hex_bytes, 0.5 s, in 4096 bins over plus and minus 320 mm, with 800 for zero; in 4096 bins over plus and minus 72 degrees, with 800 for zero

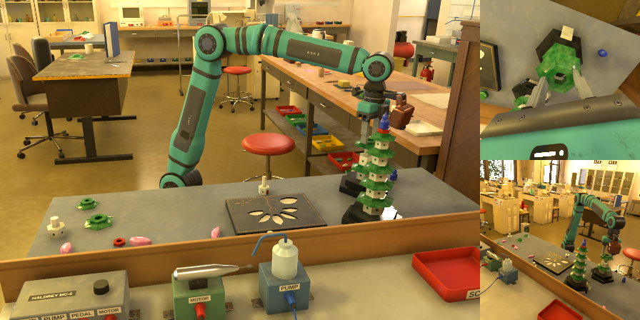R 412 439 1289, -1 100 0, 76 1 65, 48. Camera 619, 0 37 93, 100 0 0

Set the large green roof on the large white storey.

7FD7FB839800800800A86
